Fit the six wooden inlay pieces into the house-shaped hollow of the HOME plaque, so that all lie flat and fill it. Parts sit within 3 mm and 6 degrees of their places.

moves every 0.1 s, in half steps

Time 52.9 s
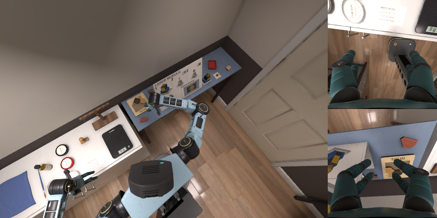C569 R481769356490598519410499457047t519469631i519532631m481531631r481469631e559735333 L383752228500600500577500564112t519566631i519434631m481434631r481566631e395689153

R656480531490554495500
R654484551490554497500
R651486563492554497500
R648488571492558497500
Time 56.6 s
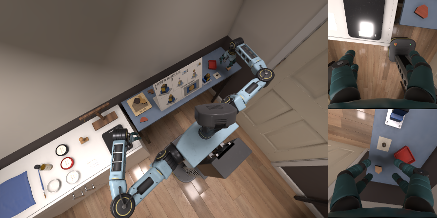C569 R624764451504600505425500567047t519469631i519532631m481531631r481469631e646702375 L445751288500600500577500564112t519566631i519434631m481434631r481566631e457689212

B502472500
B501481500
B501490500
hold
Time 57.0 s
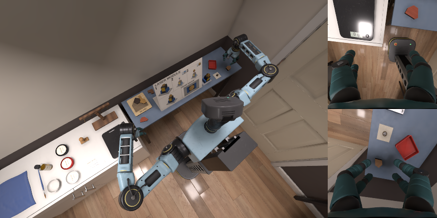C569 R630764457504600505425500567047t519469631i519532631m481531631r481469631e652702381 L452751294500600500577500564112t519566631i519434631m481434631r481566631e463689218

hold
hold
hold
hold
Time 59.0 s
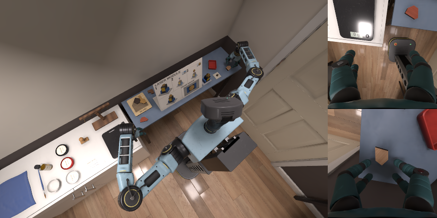C569 R647790469504600505425500567047t519469631i519532631m481531631r481469631e644722390 L451751294500600500577500564112t519566631i519434631m481434631r481566631e463689218

hold
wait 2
R498496496
hold
hold
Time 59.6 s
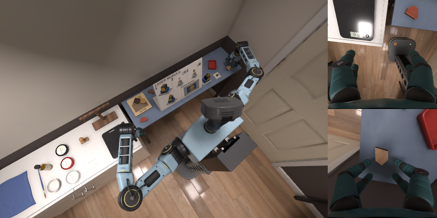C569 R647790469505600505425500567047t519469631i519532631m481531631r481469631e645722390 L451751294500600500577500564112t519566631i519434631m481434631r481566631e463689218

hold
hold
R500510498t500501500i500499500
R502524500
R502540498
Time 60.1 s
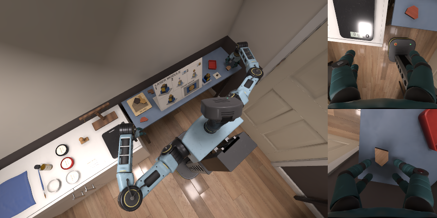C569 R647791469505600505425500567046t519469631i519531631m481531631r481469631e644723390 L451751294500600500577500564112t519566631i519434631m481434631r481566631e463689218

R502548498
R502546498
R500538498
R500522498
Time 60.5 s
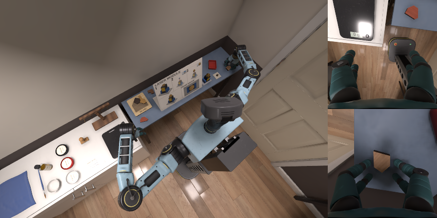C569 R647799469504600505425500567046t519469631i519531631m481531631r481469631e642727391 L451751294500600500577500564112t519566631i519434631m481434631r481566631e463689218

hold
hold
hold
Rt500506500i500494500m500494500r500505500
Rt500512500i500488500m500488500r500511500
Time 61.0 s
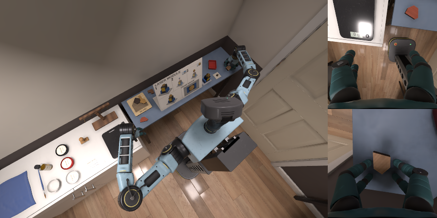C569 R647800469505600505425500567040t519473631i519529631m481529631r481471631e642727391 L451751294500600500577500564112t519566631i519434631m481434631r481566631e463689218

Rt500511500i500488500m500488500r500512500
Rt500505500i500494500m500495500r500504500
Rt500499499i500500499m500496500r500504500
Rt500505498i500493498m500497499r500503499
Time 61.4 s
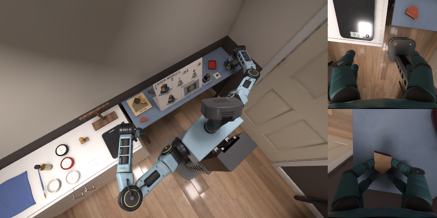C569 R647800469505600505425500567033t519476632i519526632m481520631r481479631e642727391 L451751294500600500577500564112t519566631i519434631m481434631r481566631e463689218

Rt500509498i500488497m500492498r500508498
Ri500488497
Rr500504499
Rt500507498m500498499
hold
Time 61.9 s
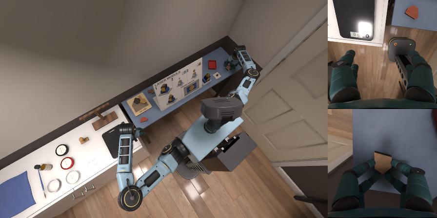C569 R647800469505600505425500567032t519478631i519525632m481513629r481486629e642727391 L451751294500600500577500564112t519566631i519434631m481434631r481566631e463689218

hold
R500478498
R498456496500496500500
R484426480500476500500
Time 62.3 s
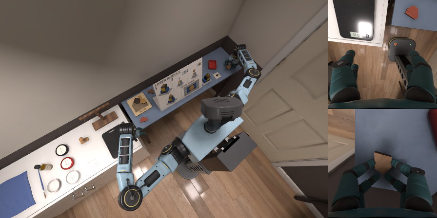C569 R647796469505600505425500566032t519478631i519525632m481512629r481486629e643726391 L451751294500600500577500564112t519566631i519434631m481434631r481566631e463689218

R464412460500448500500
R440408434500416500500
R422416414498392500500e541364448
R413428399498378502500e532378443
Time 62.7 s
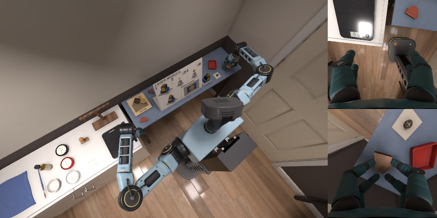C569 R637782459503600508403501525031t519478631i519525632m481513629r481486629e650708385 L452751294500600500577500564112t519566631i519434631m481434631r481566631e463689218

R409438397496374502500
R409444397496372502500
R407448401496370502500
R407452403496370502500
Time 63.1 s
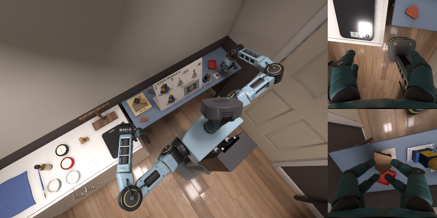C569 R622773443498600507411502454031t519478631i519525632m481513629r481486629e654693375 L451752294500600500577500564112t519566631i519434631m481434631r481566631e463689218

R405454405496370502500
R402460406498370502500
R398464408498370502500
R394472412498370502500e506518505
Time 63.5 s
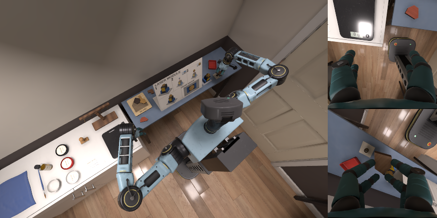C569 R606767428494600503464501407031t519478631i519525632m481513629r481486629e655689370 L451752294500600500577500564112t519566631i519434631m481434631r481566631e463689218

R389478415498370502500
R385484417498370502500
R383488419498370502500
R381492420498370500500
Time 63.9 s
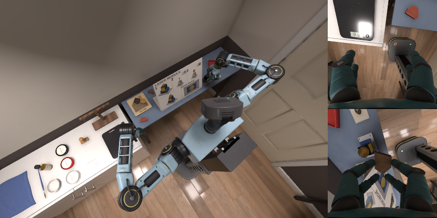C569 R587764415494600498537500407031t519478631i519525632m481513629r481486629e655695375 L451751294500600500577500564112t519566631i519434631m481434631r481566631e463689218

R381494422498372500500
R383496425498376502500
R390498429498384502500
R409498441500404502500
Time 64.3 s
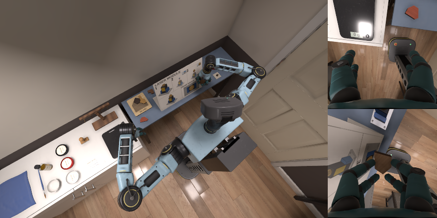C569 R568764403498600494588499452031t519478631i519525632m481513629r481486629e645718390 L451751294500600500577500564112t519566631i519434631m481434631r481566631e463689218

R432496455500428502500
R458496472500456502500
R481498484500478500500
hold
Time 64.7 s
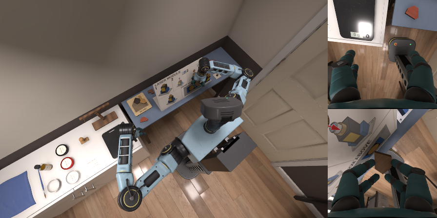C569 R561763399499600493597499476031t519478631i519525632m481513629r481486629e634731396 L451752294500600500577500564112t519566631i519434631m481434631r481566631e463689218

R500500498
hold
hold
B500502500
B500507500
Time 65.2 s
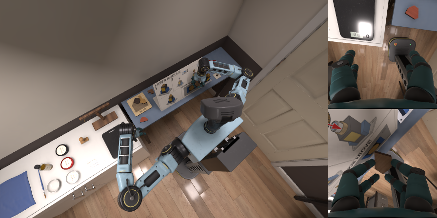C569 R561763399499600493597499477031t519478631i519525632m481513629r481486629e634731396 L451751294500600500577500564112t519566631i519434631m481434631r481566631e463689218

B499516500
B499525500
B499533500
B499541500
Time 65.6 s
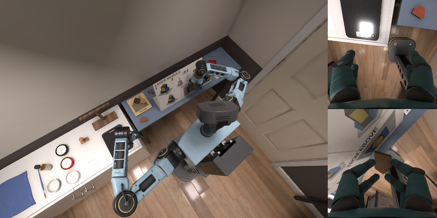C569 R554763392499600493597500477031t519478631i519525632m481513629r481486629e627731390 L445751287500600500577500564112t519566631i519434631m481434631r481566631e456689212

B498548499
B498554499
B497559500
B497563500
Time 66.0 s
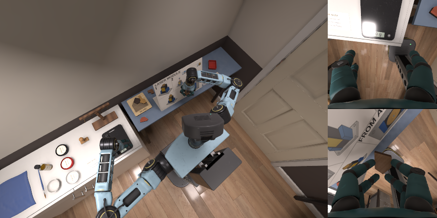C569 R538763378499600493597499476031t519478631i519525632m481513629r481486629e611731375 L428751273500600500577500564112t519566631i519434631m481434631r481566631e440689198

B497566500
B498569500
B497570500
B497570499
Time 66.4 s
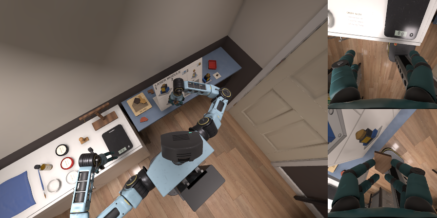C569 R516763359499600493597499476031t519478631i519525632m481513629r481486629e589731356 L407752254500600500577500564112t519566631i519434631m481434631r481566631e418689179

B497569499
B498566500
B498563500
B498558500
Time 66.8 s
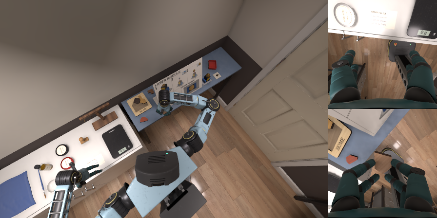C569 R495763340499600493597499476031t519478631i519525632m481513629r481486629e569731337 L386752235500600500577500563112t519566631i519434631m481434631r481566631e397689160

B498553500
B498547500
B498540500
B498532500
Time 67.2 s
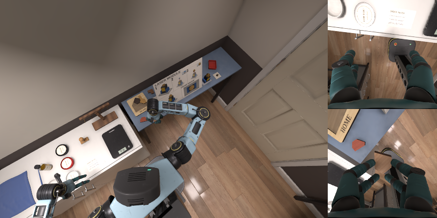C569 R482763328499600493597499476031t519478631i519525632m481513629r481486629e554731324 L372752223500600500577500563112t519566631i519434631m481434631r481566631e382689147

B499524500
B500516499
hold
hold
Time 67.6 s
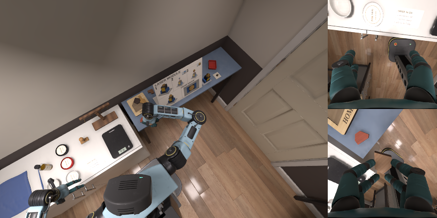C569 R475763322499600493597499476031t519478631i519525632m481513629r481486629e548731319 L365752217500600500577500563112t519566631i519434631m481434631r481566631e377689142

hold
hold
hold
hold
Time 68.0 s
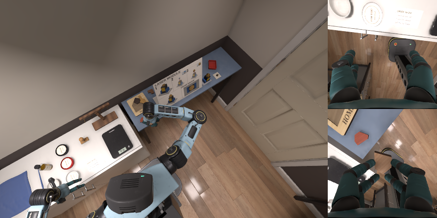C569 R475763322499600493597499476031t519478631i519525632m481513629r481486629e548731319 L366751218500600500577500563112t519566631i519434631m481434631r481566631e377689142

hold
hold
hold
R489506511e487502507
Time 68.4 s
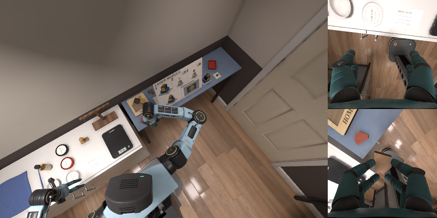C569 R475763322499600493597499476031t519478631i519525632m481513629r481486629e548731319 L365752218500600500577500563112t519566631i519434631m481434631r481566631e377689142

R473512528e473504514
R451524554e450508524
R431532576e431510530
R415540595e413512532
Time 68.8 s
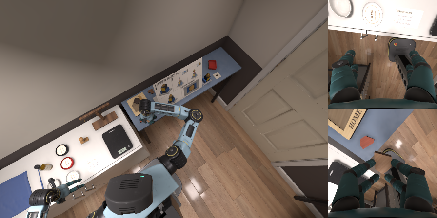C569 R469767329499600492597499476031t519478631i519525632m481513629r481486629e542732322 L365752218500600500577500563112t519566631i519434631m481434631r481566631e377689142

R406544604
R402548608
R402552606
R402556606
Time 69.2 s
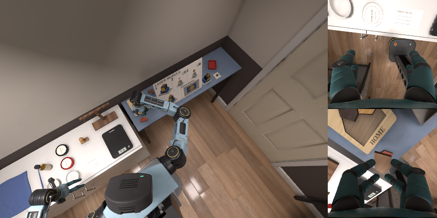C569 R453774347500600491597498476031t519478631i519525632m481513629r481486629e524735327 L365752218500600500577500563112t519566631i519434631m481434631r481566631e377689142

R406560604
R415568593
R427574580
R453572552
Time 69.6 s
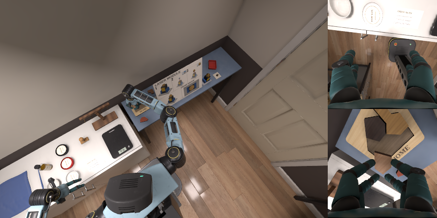C569 R440784361500600491597498476031t519478631i519525632m481513629r481486629e503735326 L365752218500600500577500563112t519566631i519434631m481434631r481566631e377689142

R475562528
R493542509
hold
hold
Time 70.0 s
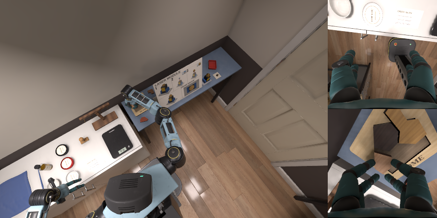C569 R435794367499600493597499476031t519478631i519525632m481513629r481486629e497736325 L365752218500600500577500563112t519566631i519434631m481434631r481566631e377689142

hold
hold
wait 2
R504500500
hold
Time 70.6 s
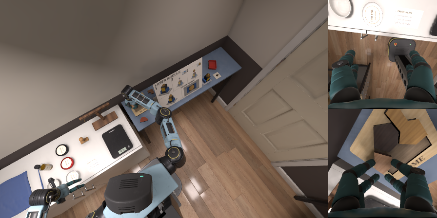C569 R435794367499600493597499476031t519478631i519525632m481513629r481486629e497737325 L365752218500600500577500563112t519566631i519434631m481434631r481566631e377689142

R504500500
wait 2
R502504496500498498500
R505510494
R505514494500498496500
